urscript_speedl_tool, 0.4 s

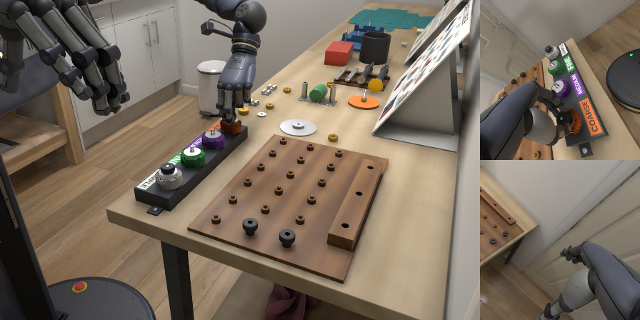R -170 140 370, 0 100 0, 96 0 -27, 96, tips 15 -12 123, 21 106 124, 4 106 125, -13 107 122, -28 104 102. L -24 398 876, 0 100 1, 32 -1 95, 16, tips 17 -31 124, 23 -62 125, 5 -63 125, -10 -42 57, -22 -41 51. Base. Camera 472, 0 51 86, 100 1 0

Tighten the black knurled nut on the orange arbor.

speedl(in_tool([0.000, 0.000, 0.000, 0.00, 0.00, 0.00]), a=5) # right
rq_move(0) # right
set_thumb([0.000, 0.000, 0.000]) # right
set_index([0.000, 0.000, 0.000]) # right
set_middle([0.000, 0.000, 0.000]) # right
set_ring([0.000, 0.000, 0.000]) # right
set_little([0.000, 0.000, 0.000]) # right
speedl(in_tool([0.000, 0.000, 0.001, 0.02, 0.00, 1.93]), a=5) # left
rq_move(251) # left
set_thumb([0.000, 0.000, 0.000]) # left
set_index([0.000, 0.000, 0.000]) # left
set_middle([0.000, 0.000, 0.000]) # left
set_ring([0.000, 0.000, 0.000]) # left
set_little([-0.001, -0.002, -0.002]) # left
set_base([0.000, 0.000, 0.000])
